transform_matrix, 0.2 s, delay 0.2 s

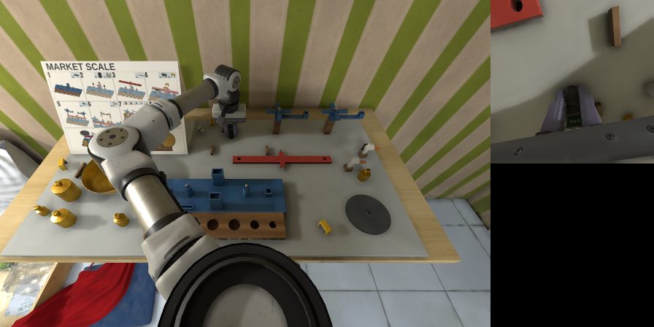R 820 53 32, 0 0 -100, 0 100 0, 20. Base. Head 0 52. Camera 245 0 586, 61 0 -79, 0 -100 0
matrix: -1.000 0.000 0.000 0.820 0.000 1.000 -0.001 0.053 0.000 -0.001 -1.000 0.032; gripper: 0.020
base: 0.000 0.000 0.000
head: -0.002 0.909

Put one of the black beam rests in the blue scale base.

matrix: -1.000 0.000 0.001 0.815 0.000 1.000 -0.001 0.055 -0.001 -0.001 -1.000 0.043; gripper: 0.000
head: -0.003 0.909
